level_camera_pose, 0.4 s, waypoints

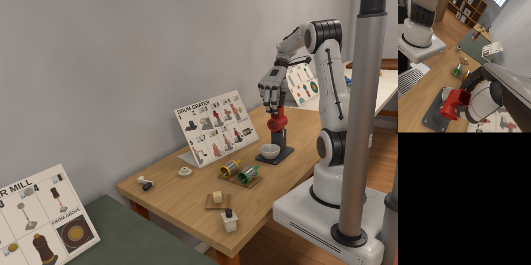R 314 433 1261, 1 100 -2, -70 -1 -71, 39, tips 21 34 177, 34 94 179, 9 95 178, -14 61 80, -31 59 72. Base. Camera 1480, -4 37 93, 99 11 0
R579608565501600498430499429039t500500500i500500500m500500500r500500500l500500500 B500500500

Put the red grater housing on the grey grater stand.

R579608565501600498430499429046t500496500i500506500m500505500r500499501l501500501
